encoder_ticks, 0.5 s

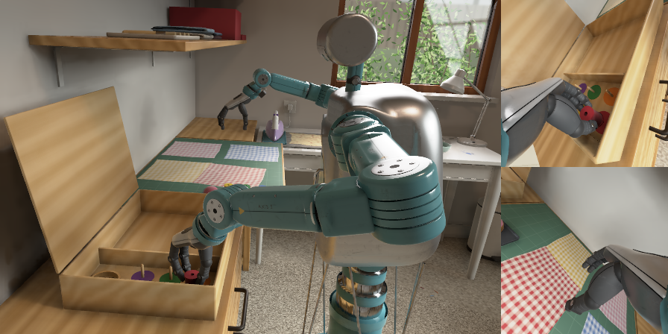R joints 72 82 -48 103 85 -67 7, 514 -437 193, 0 0 -100, 97 22 0, 73, tips 15 3 125, 21 91 125, 4 91 125. L joints 80 102 -88 128 78 -36 6, 393 388 67, 0 0 -100, -91 41 0, 23, tips 15 -26 124, 24 -64 125, 6 -64 125. Torso joints 238. Base. Camera 162 1010 532, 18 -93 -32, -98 -20 4
2864,2985,1503,3220,3017,1286,2123,73,15,3,125,21,91,125,4,91,125,2959,3207,1044,3506,2933,1640,2113,23,15,-26,124,24,-64,125,6,-64,125,238,0,0,2048

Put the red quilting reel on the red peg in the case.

2864,2985,1503,3220,3017,1287,2123,73,15,4,125,21,91,125,4,91,125,2950,3200,1032,3501,2914,1657,2122,9,16,-39,121,23,-55,123,6,-60,124,238,0,0,2048
